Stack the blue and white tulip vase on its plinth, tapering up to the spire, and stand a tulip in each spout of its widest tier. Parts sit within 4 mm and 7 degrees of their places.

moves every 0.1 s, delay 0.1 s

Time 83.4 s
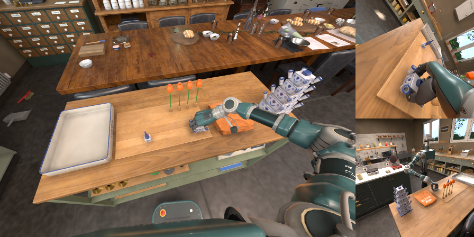C554 R527652344485596525404492474047t515516625i524577626m506579625r490540566l479539560e605580282

Rt501512498i499494499m500493499r500500499l500500499
Rt502524495i499488498m500487497r500500497l501500497
Rt502531491i498484496m499485495
Rr500500497l501501497
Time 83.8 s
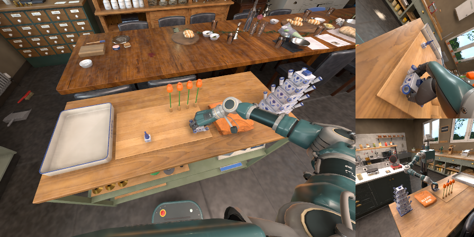C554 R527652344485596525404492474042t515518624i524576626m506576625r490540563l479539557e605580282

Rt503532491i498482496m499484496r500500497
R498497499r500500497l500500498
R499490499r500500497l500500498
R500481499
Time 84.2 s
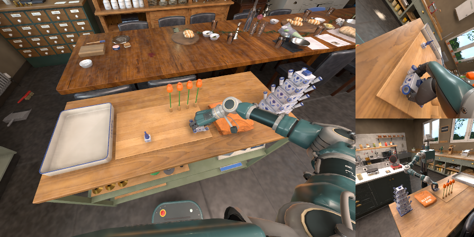C554 R527650344485596525404492474042t515518624i523575625m506575625r490540560l479540554e605580282

R507470500500503500500t502532490r500501497l500501498e510483495
R516464500500507500500
R529462502500512500500
R538465503500516500500r499501499l500501498
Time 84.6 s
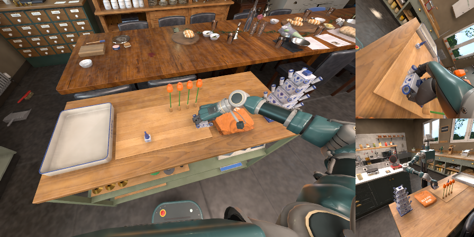C554 R534637345488596527402492483042t515518624i523575625m506575625r490541557l479541552e611572277

R544468504500518500500
R545468504500518500500
R544468504500518500500t502532491r500501499
R544468505501518500500
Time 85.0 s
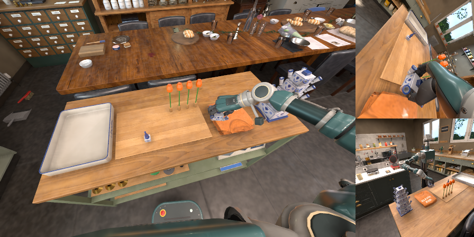C554 R553624348495596529401492509042t515518624i523575625m506575625r490542556l478542551e618563265

R544468504500519500500
R544467504500519500500
R544468504500518500500
R544468505500518500500
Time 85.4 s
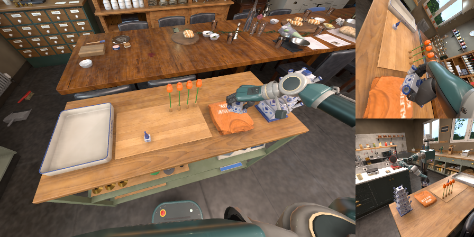C554 R572611350503596529406492534042t515518624i523575625m506575625r490542556l478542551e622556254

R544468505500518500500
R544468505500518499500
R544469506500518499500
R544469507500518500500
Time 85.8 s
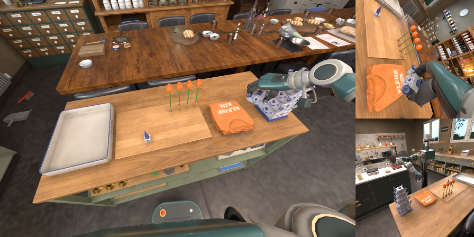C554 R589600353509596527417493555042t515518624i523575625m506575625r490542556l478542551e623553249

R545470509500518500500
R545471511500518500500
R544472514500517500500
R544473516500517499500
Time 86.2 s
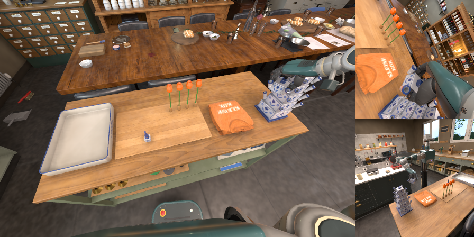C554 R610587358516596523436492576042t515518624i523575625m506575625r490542556l478542551e623552249

R543474519501516499500
R543476521500516499500
R543478524500515500500
R542480527500514499500e489496539
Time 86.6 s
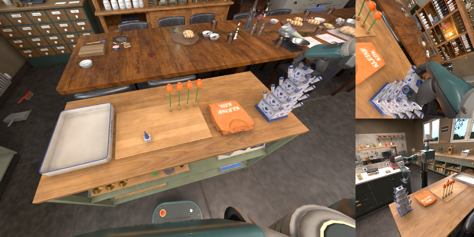C554 R627578366521596519452493588042t515518624i523575625m506575625r490542556l478542551e621554256

R540484527501513499500e486492540
R536489524501512499500
R522502514500508499500
R508511505
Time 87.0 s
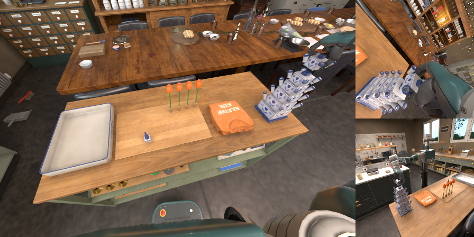C554 R644574377523596515469492595042t515518624i523575625m506575625r490542556l478542551e616552271

R501510499
R499503498501500499500
R498499499t501532490m500485495r500501500
hold
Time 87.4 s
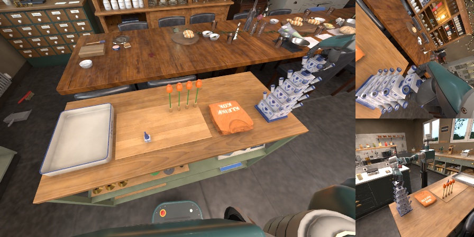C554 R645577377524596515470492595042t515518624i523575625m506575625r490543556l478542551e615553273

hold
hold
hold
R497498498
hold
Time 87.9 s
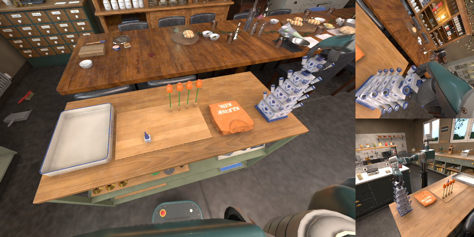C554 R645577378524596515470492595042t514518624i523575625m506575625r490543556l478542551e615553273

hold
R499499498
hold
R498501498500501499500
R498505498
R498509498501501499500t504532491
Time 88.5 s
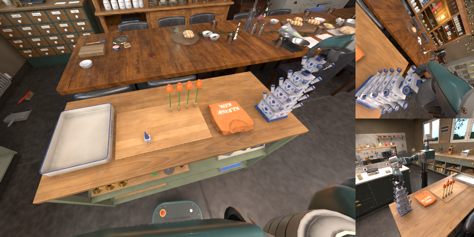C554 R644578377525596515471493595042t514518624i523575625m506575625r490543556l478542551e615553272

R498511498501501499500
R498510499
R498509499
R498507499t501517497i500491499m500492498
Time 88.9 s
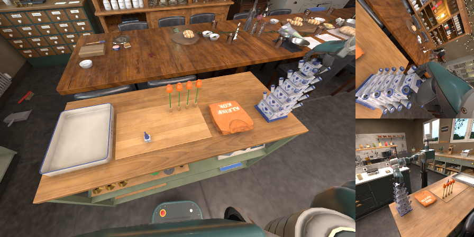C554 R644583378526595516472492596042t515518624i523575625m506575625r490543556l478542551e616555271

R499505498t499500500i500499500m500500501
R499502498t500499500i500501500m500501500
Rt500499500i499502500m500501500
Rt500499500i500502500m500502500
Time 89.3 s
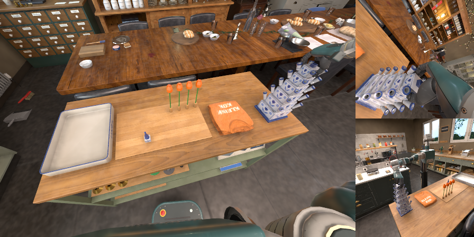C554 R644585378526595516472492596046t514516624i524577626m506577626r490543556l478542551e616556271

Rt500498500i500502500m500502500
Rt501491500i500508500m500508500r500498503l500499503
Rt501491500i500509500m500509500r500497504
Ri500506500m500506500r500498506l501498506
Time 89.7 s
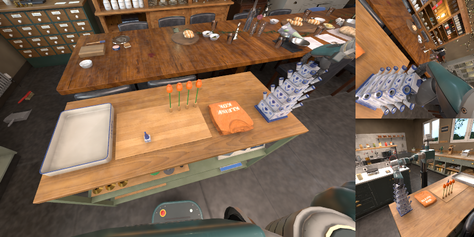C554 R645585378526595516472492596053t515513625i523580626m506581626r490542557l478541551e616556271

Rt500498500r500500504
R498494498r500500502l500500503
R498485498r500500502l500500502
R498474498t500501500r500500502l500500502
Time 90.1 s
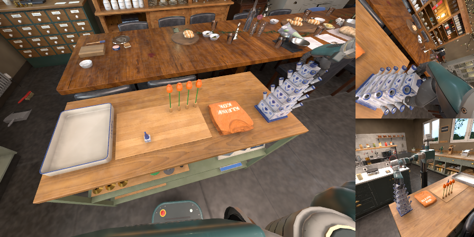C554 R644584378526595516472492596065t515506625i523586626m507587626r490541563l478540557e616555271

R498466498r500500502
R488468496500498500500t500505500i500495500m500494500r500500502
R472479491500493499500t500510500i500490500m500488500
R458494486500488499500t500511500i500489500m500488500
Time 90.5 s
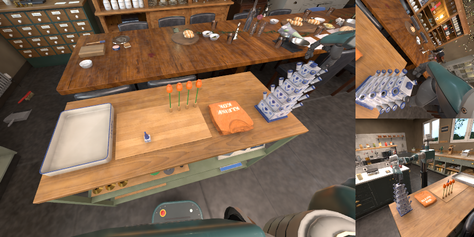C554 R641572377526595516470492595059t515510625i523583626m507583626r490540565l478539559e616552271

R450506484500486500500t500509500i500495500m500494500
R446513484500485500500t500503500i500496500m500497500
R444516485500484500500t500503500e508501481
R444517485499484500500t500503499i500496499m500497499e507500483
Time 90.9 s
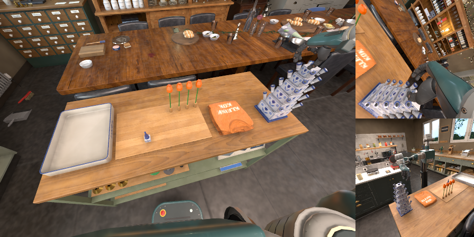C554 R624573372524595521454492588041t515519625i523575626m506574626r490540566l478539559e619554264

R445516484499485500500t500501500i500499500m500500499
R445516484500485500500
R445516484500484500500m500501500
R445517484500484500500
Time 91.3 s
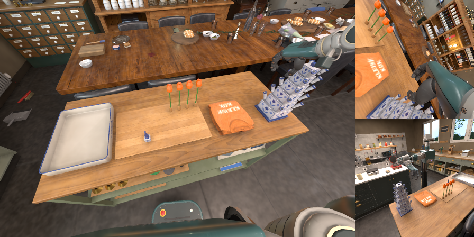C554 R599580365519595526433493574038t515520625i523573626m506573625r490540566l478539559e621553257

R445516484500484500500
R445516485499484500500
R445516485499485500500
R445516485500485500500
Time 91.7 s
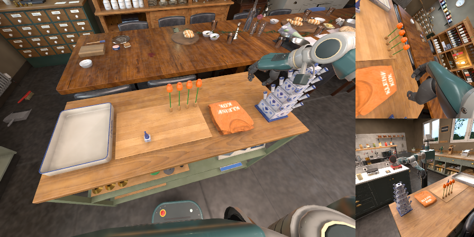C554 R579586360514595529420494560038t515520625i523573626m506573625r490540566l478539559e621554258

R446516484500484500500
R446516484500484500500e495504515
R446516485499485500500
R445515485500485500500
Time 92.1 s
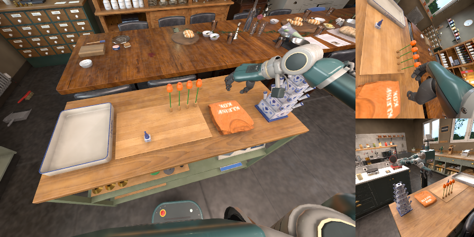C554 R557593354508595531409494540038t515520625i523573626m506573625r490540566l478539559e620557263

R445516485500485500500
R446516484500484500500
R446516484500484500500
R446516485500485500500e483512528
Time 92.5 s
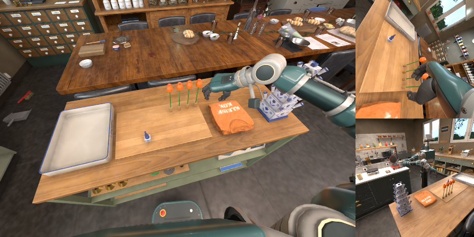C554 R535600348501595532402495520038t515520625i523573626m506573625r490540566l478539559e616561272

R445516485500485500500e480511530
R446516485500485500500e478512530
R446516485500485500500e474514531
R446515485500485500500
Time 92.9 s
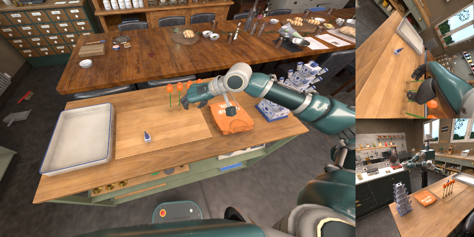C554 R510608341494595531400495495038t515520625i523573626m506573625r490540566l478539559e604567288

R445515485500484500500
R446516485500484499500
R446516484500485499500
R446516484500485500500e459512526
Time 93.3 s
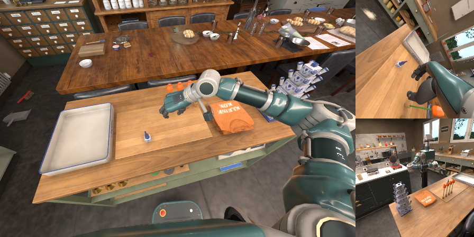C554 R487614335488595528404496473038t515520625i523573626m506573625r490540566l478539559e589574301

R446516485500485500500
R448517486500485500500
R452520486500486500500
R464521489500490500500
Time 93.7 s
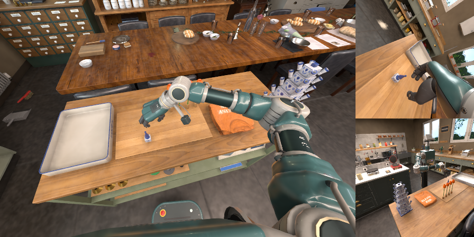C554 R466621328482595525412496453038t515520625i523573626m506573625r490540566l478539559e571579310

R481521494500495500500
R494517498
hold
hold
